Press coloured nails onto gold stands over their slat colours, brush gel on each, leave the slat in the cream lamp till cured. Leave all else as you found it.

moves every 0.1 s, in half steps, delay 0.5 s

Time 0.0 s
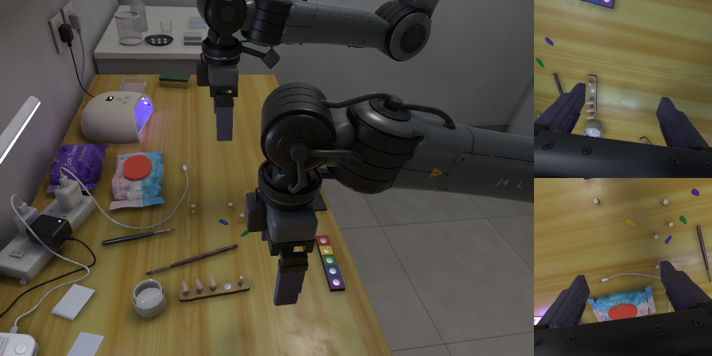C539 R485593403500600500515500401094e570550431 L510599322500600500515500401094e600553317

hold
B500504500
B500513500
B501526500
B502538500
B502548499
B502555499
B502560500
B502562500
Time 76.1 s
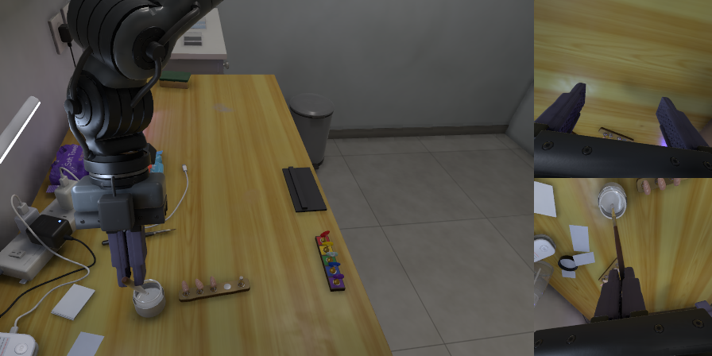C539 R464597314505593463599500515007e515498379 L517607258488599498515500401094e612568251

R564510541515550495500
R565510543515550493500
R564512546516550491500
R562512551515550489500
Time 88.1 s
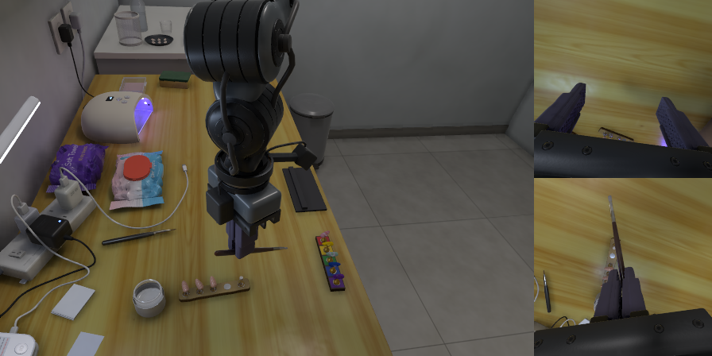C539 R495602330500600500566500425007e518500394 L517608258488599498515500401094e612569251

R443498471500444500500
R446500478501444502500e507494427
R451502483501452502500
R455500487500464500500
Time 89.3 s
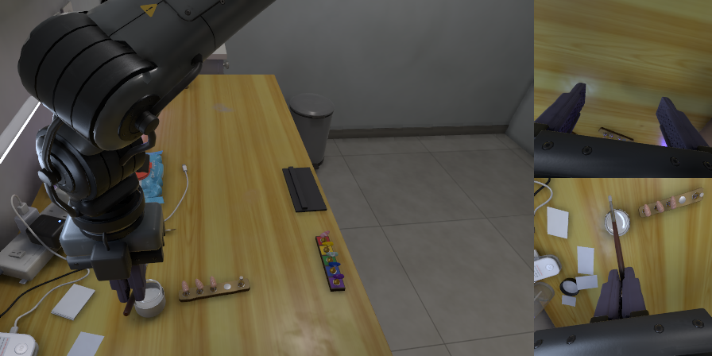C539 R464602313500600500599500515007e519499351 L517607258488599498515500401094e612568251

R499468507437500491500
R501496506460500494500
R501524506486500498500
R498536505
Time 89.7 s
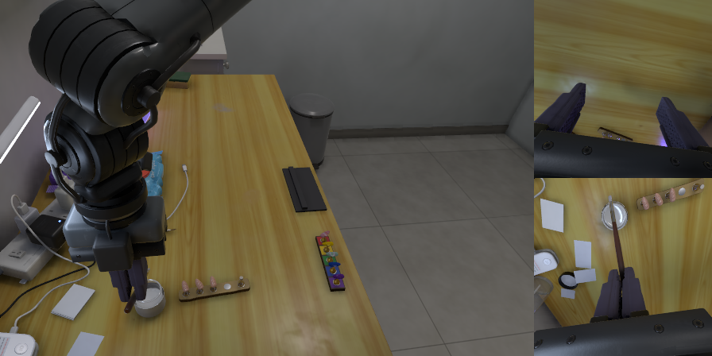C539 R465600312502599486599500515007e517497359 L517607258488599498515500401094e612569251

R498538510
R498532514
R499522512
R500512504
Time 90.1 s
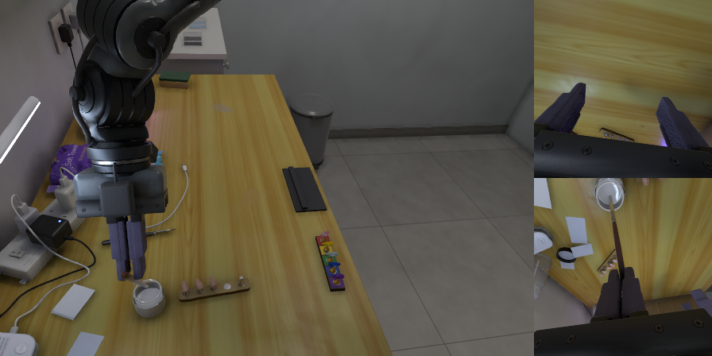C539 R464596314507588453599500515007e516500385 L517608259488599498515500401094e612569251

R500500500
R500484491
R502468484
R501454487e494466511
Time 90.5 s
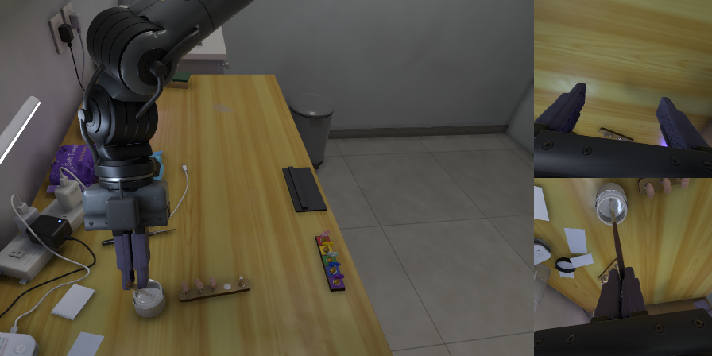C539 R464604316508588452599500515007e517505383 L517608258488599498515500401094e612569251

R505448491500502500500
R519464494504518500500
R538486492511534500500
R558502494515546500500
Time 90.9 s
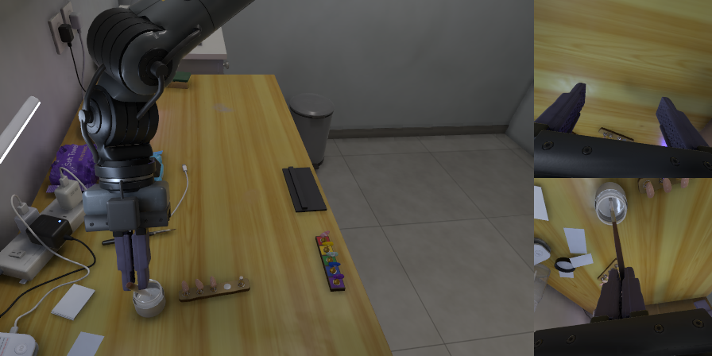C539 R464602315507588453599500515007e517505383 L517608258488599498515500401094e612569251

R571506497517552499500
R575508502518554496500e508508523
R573510507516556493500e502506505
R573514511516558491500e500508496
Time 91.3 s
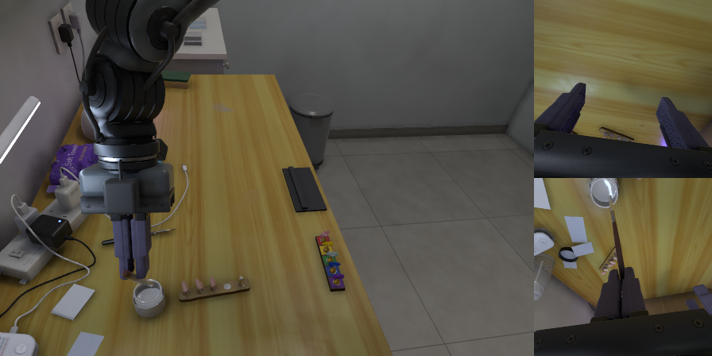C539 R466594313504589454600500509007e516498389 L516607258488599498515500401094e612569251

R571514517517558490500e501518487
R571512521517556488500e500518485
R571514527514556487500e501516487
R573514535513558485500e503518492
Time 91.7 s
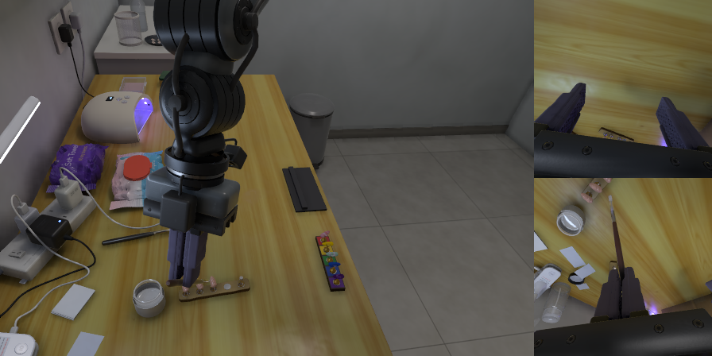C539 R483595313489594469594500466007e518500397 L517607258488599498515500401094e612568251

R576514538510558483500e506520499
R580516543507556482500
R580518547508556483500e508512518
R574522544506548484500e506502517
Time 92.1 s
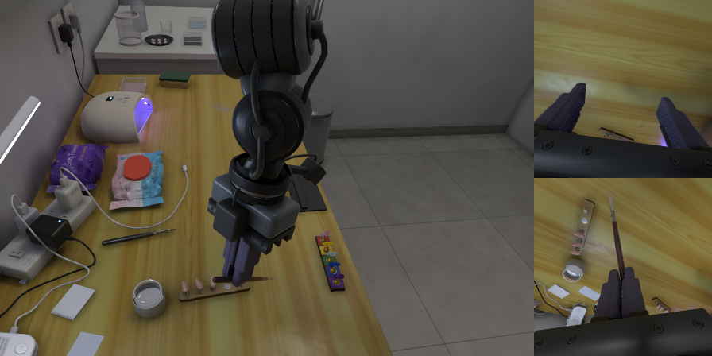C539 R499598317486598486571500429007e519503396 L517608258488599498515500401094e612568251

R564522535503536488500e508506523
R538514520501520493500
hold
hold
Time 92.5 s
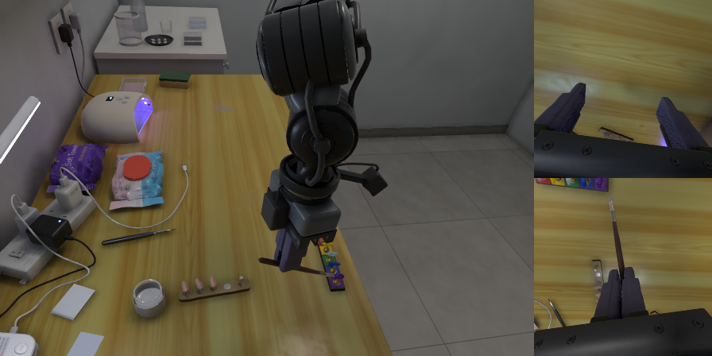C539 R516601326495600497533499406007e520508397 L517607258488599498515500401094e612568251

hold
R477506508
R456510515
R446510517500502500500
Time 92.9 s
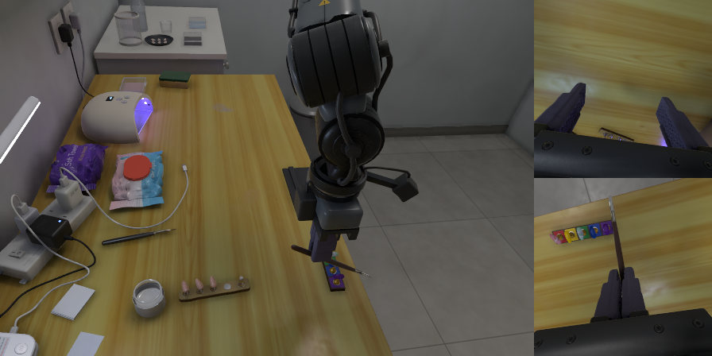C539 R527605333501600500512500401007e522509401 L517608258488599498515500401094e612568251

R450510516
R469512509
R492510501
R500508500
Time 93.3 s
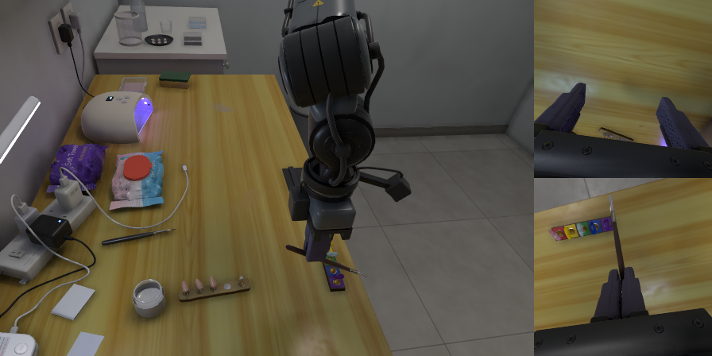C539 R524606334502600500512500401007e522509401 L517608258488599498515500401094e612568251

R499506498
R496504500
R493504499
R491504500
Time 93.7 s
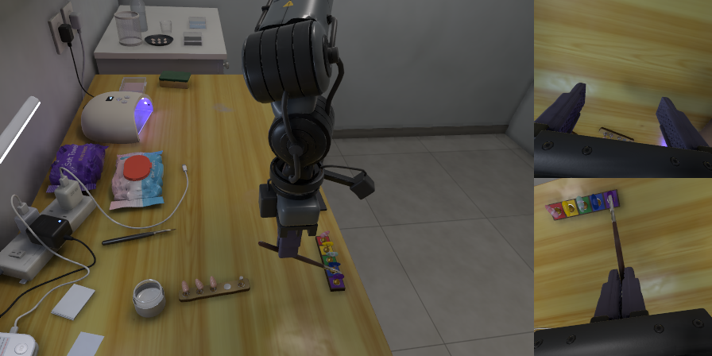C539 R515608337502600500511500401007e522509402 L517607258488599498515500401094e612568251

R491504500
R491502500
R490504498
R490504498
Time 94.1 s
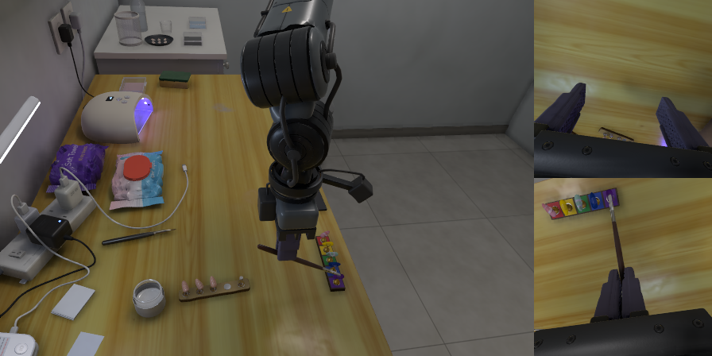C539 R515609336502600500511500401007e522509402 L517607258488599498515500401094e612568251

R493502499
R502492499499500503500
R512482501500500504500
R517488503500500504500
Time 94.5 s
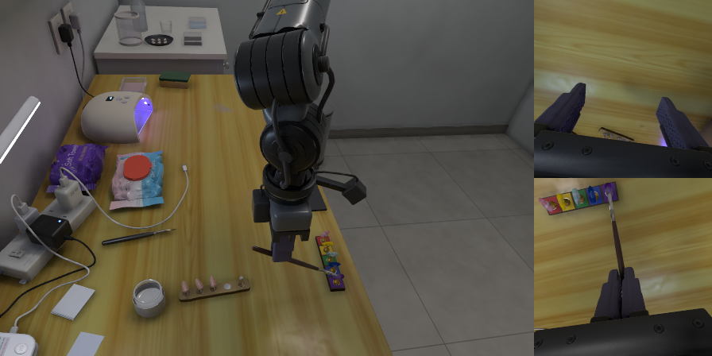C539 R513610336502600500511500401007e522510401 L517608258488599498515500401094e612568251

R519500503
R513506501e500500500
R502506499e498498495
R493504499
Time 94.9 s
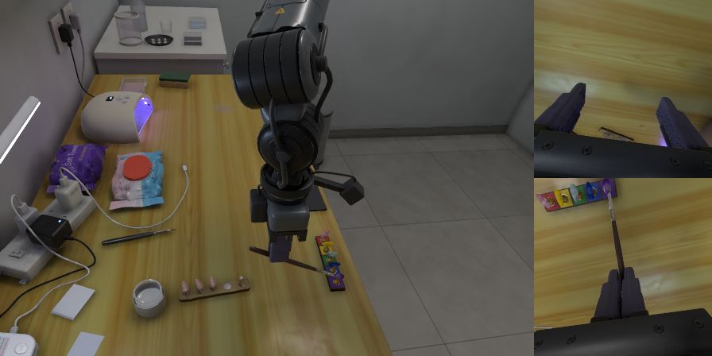C539 R512609336501600500511500401007e522510401 L517607258488599498515500401094e612568251

R492504501
R493504499
R493504499
R493502499
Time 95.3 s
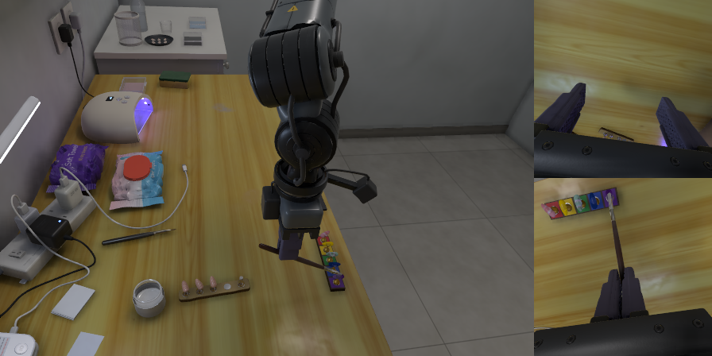C539 R515609336499600500511500401007e523509403 L517608258488599498515500401094e612568251

R491504500
R491504500
R493502499
R500492500500500504500
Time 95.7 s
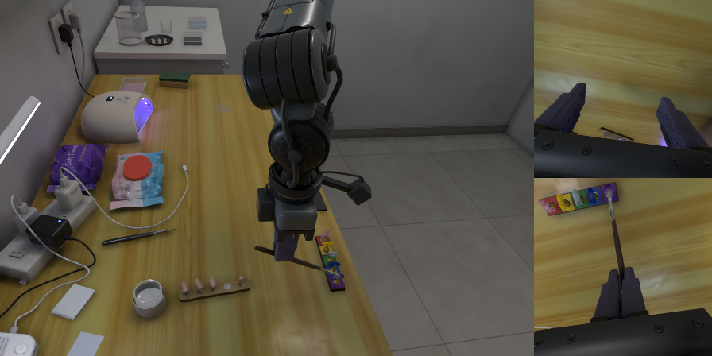C539 R514610336499600500511500401007e522509402 L517608258488599498515500401094e612568251

R510482502499500507500
R517488503
R519500503
R513506499
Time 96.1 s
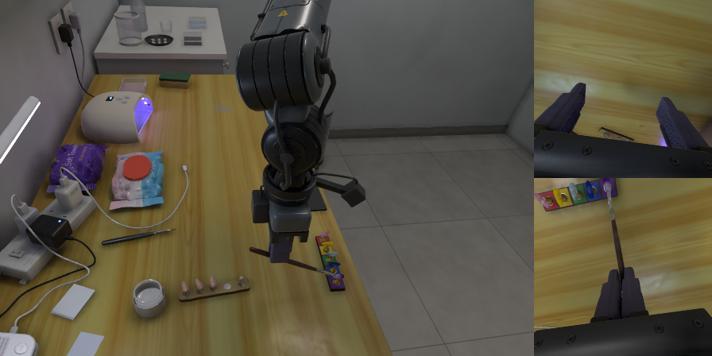C539 R512611336499600500511500401007e522510402 L517607258488599498515500401094e612568251

R504506498
R496504500
R491504500
R490504498
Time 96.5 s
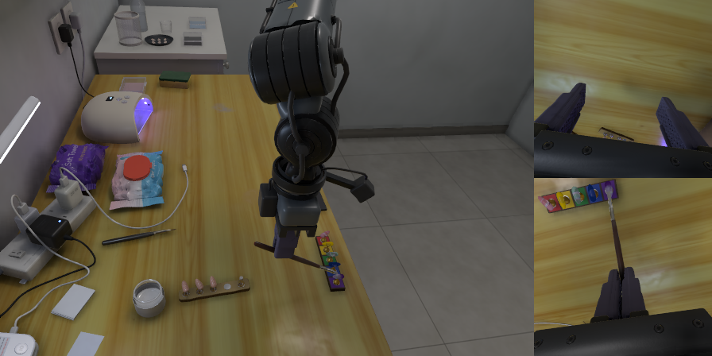C539 R513608337496600499511500401007e523509403 L517608258488599498515500401094e612568251

R492504497
R491502500
R491502500
R491504500
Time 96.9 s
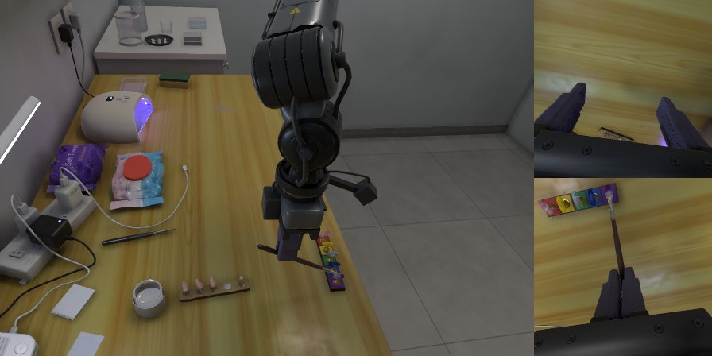C539 R514610337496600499511500401007e523510403 L517608258488599498515500401094e612568251

hold
R503492501502500504500
R507482501501500506500
R505486502
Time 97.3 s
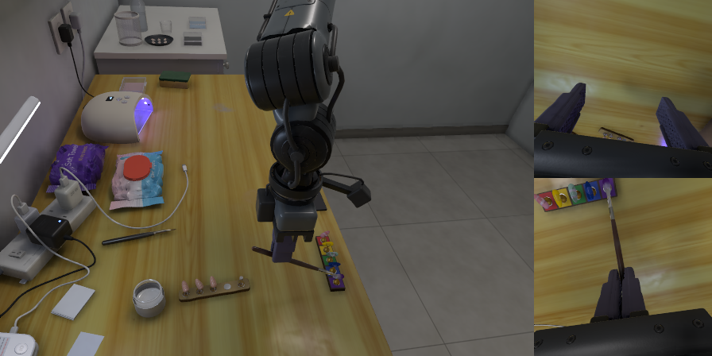C539 R512610336496600499511500401007e523510403 L517608258488599498515500401094e612568251

R503496501
hold
hold
hold
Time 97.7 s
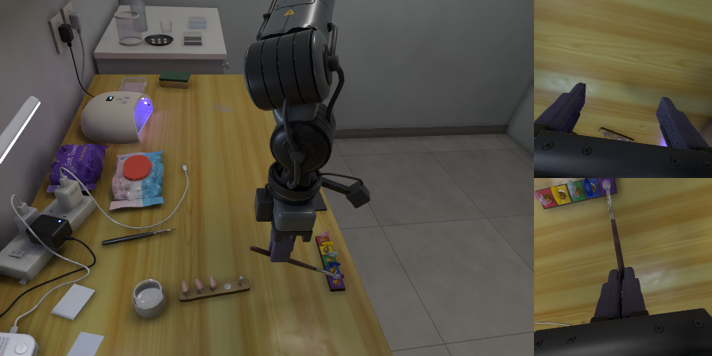C539 R512609336494600500511500401007e523510402 L517607258488599498515500401094e612568251

hold
hold
R502500499
hold
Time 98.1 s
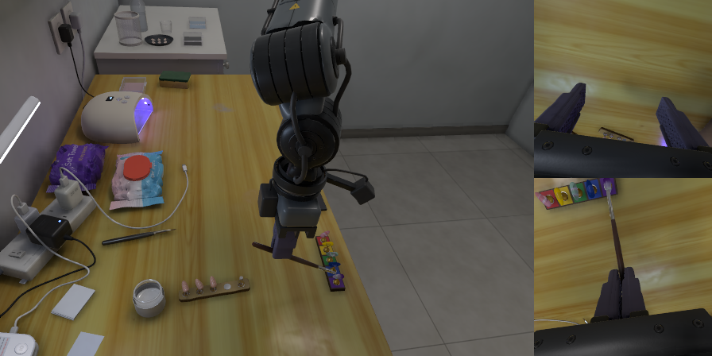C539 R513608336493600500511500401007e523509403 L517607258488599498515500401094e612568251

hold
hold
R508502503500500500509
R516504502e501498506
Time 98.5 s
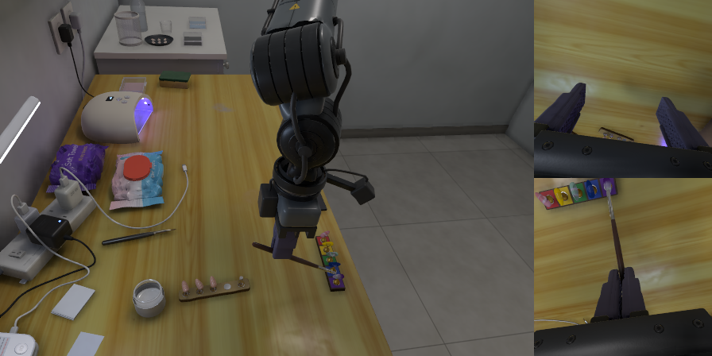C539 R513608336493600500511500401007e523509403 L517607258488599498515500401094e612568251

R513506501e500500500
R504506500
R503504501
R504502500
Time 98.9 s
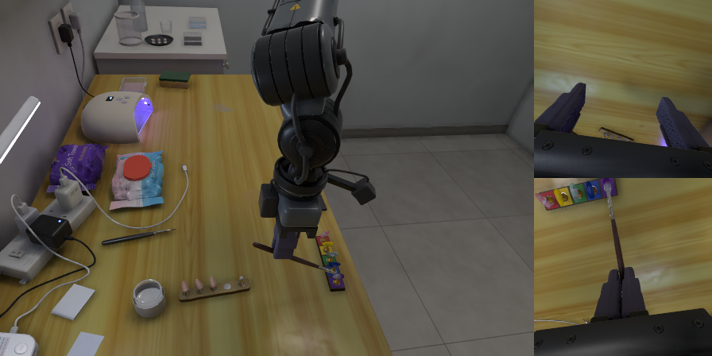C539 R513608336493600499511500401007e523509403 L517607258488599498515500401094e612568251

R505502502
R507504501
R504504500
R504502500
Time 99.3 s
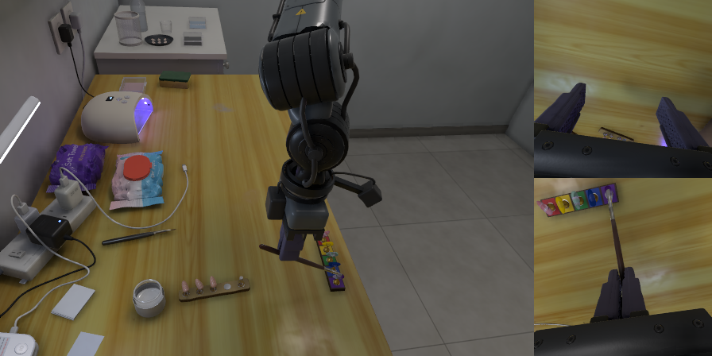C539 R515610336494600500511500401007e523510404 L517607258488599498515500401094e612568251

R502494499499500503500
R498486501500500504500
R491490500
R488500499
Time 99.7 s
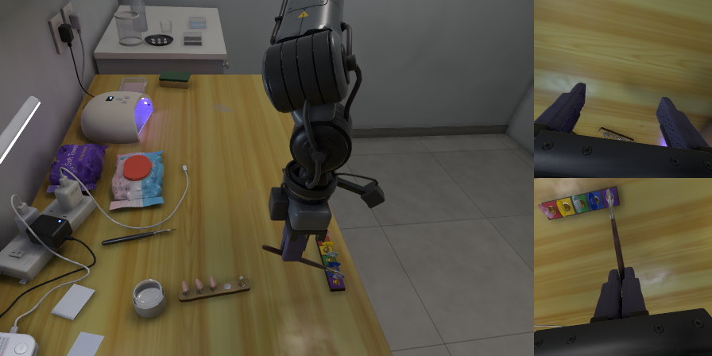C539 R517610337494600500511500401007e523510404 L517608258488599498515500401094e612568251

R493506499
R498506501
R503504501
R504504500
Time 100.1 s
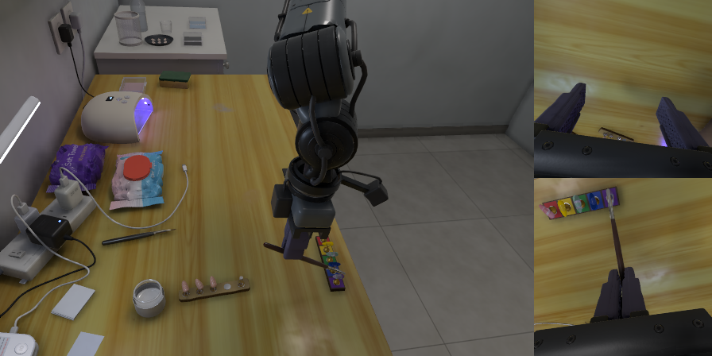C539 R517609337492600499511500401007e523510404 L517608258488599498515500401094e612568251

R506504499
R506504499
R504504500
R504502500498500501500
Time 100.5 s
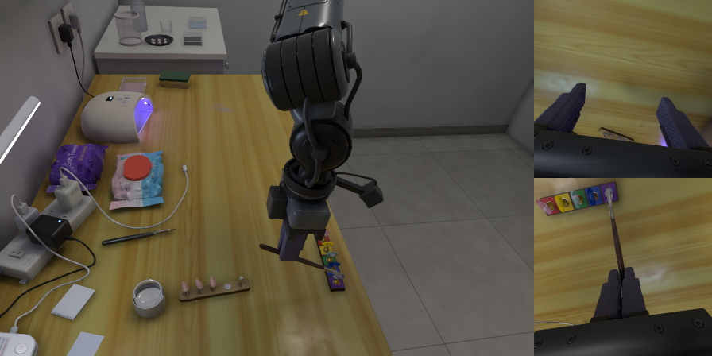C539 R515609337492600499511500401007e523510404 L517607258488599498515500401094e612568251

R503494501499500503500
R497482499500498504500
R489470485499484503500
R479464472500466500500e483470481
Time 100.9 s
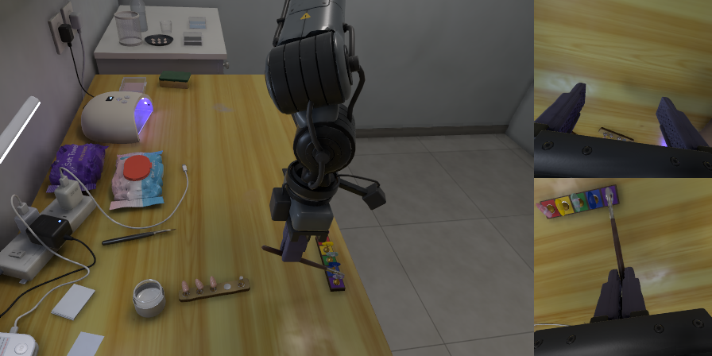C539 R517610337492600500511500401007e524511404 L517608258488599498515500401094e612568251

R452474460500454500500e479470468
R426490456500446500500e480476461
R420496457500444500500
R423498460500444500500
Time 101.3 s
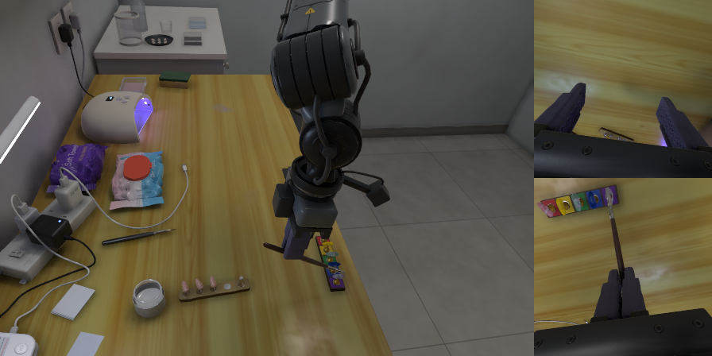C539 R517608336490599498513500401007e524510405 L517608258488599498515500401094e612568251

R428500462498442501500
R433500467499442503500
R434498470501444502500
R436498474500444500500e491482445
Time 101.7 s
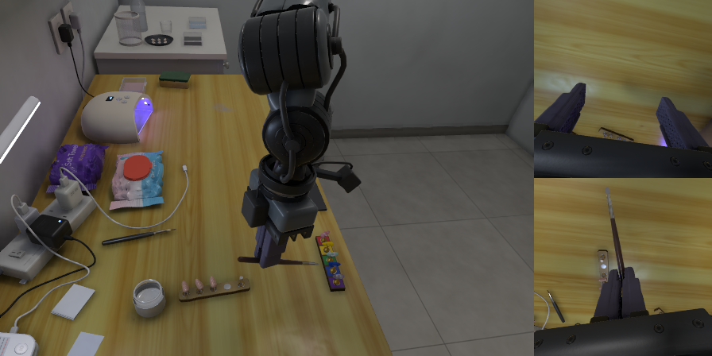C539 R504603327491599495548500413007e520504399 L517607258488599498515500401094e612569251

R441500480500444500500e491480445
R443500486499442503500
R446500491500442500500
R445498494500446500500
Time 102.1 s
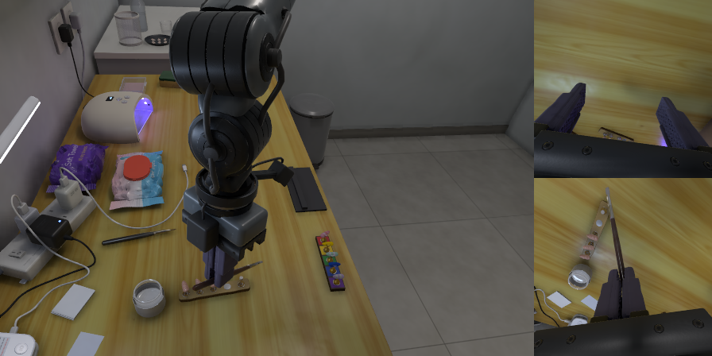C539 R489603319494599491581500442007e517501388 L517608258488599498515500401094e612569251

R446500498501454502500
R454500501501464502500
R472500501500480500500
R492500501500494500500
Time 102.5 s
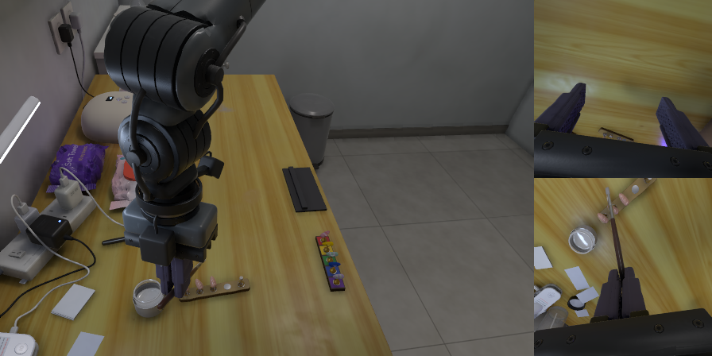C539 R475603315498599489598500482007e515498376 L517608258488599498515500401094e612569251

hold
hold
R500488496484500498506
R502476490464500494500
